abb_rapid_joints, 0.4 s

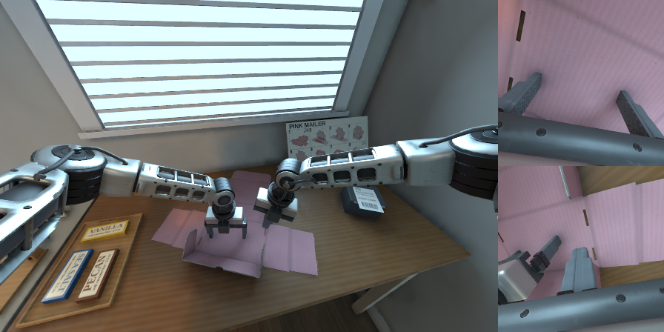R joints 93 22 -115 95 -87 54 -99, 437 -30 96, 4 20 -98, -16 -97 -21, 0. L joints 83 23 -117 87 84 -60 70, 442 99 15, 1 0 -100, 4 -100 0, 103. Torso joints 438. Base. Camera 125 5 546, 80 5 -59, 6 -100 0
T_ROB_R: MoveAbsJ [92.8,21.9,-115.0,95.0,-87.4,54.2,-99.1], vmax, fine, tool0;
T_ROB_R: g_MoveTo 0.0;
T_ROB_L: MoveAbsJ [82.7,22.8,-116.7,86.9,83.6,-60.2,69.7], vmax, fine, tool0;
T_ROB_L: g_MoveTo 103.5;
Set_torso [438.0];
Set_base [0.0,0.0,0.0];

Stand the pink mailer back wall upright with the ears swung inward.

T_ROB_R: MoveAbsJ [87.7,15.4,-109.4,65.8,-76.9,60.9,-123.6], vmax, fine, tool0;
T_ROB_L: MoveAbsJ [81.5,22.1,-117.4,85.7,83.2,-59.8,69.5], vmax, fine, tool0;
T_ROB_L: g_MoveTo 103.8;
Set_torso [435.9];
Set_base [0.0,0.1,0.0];
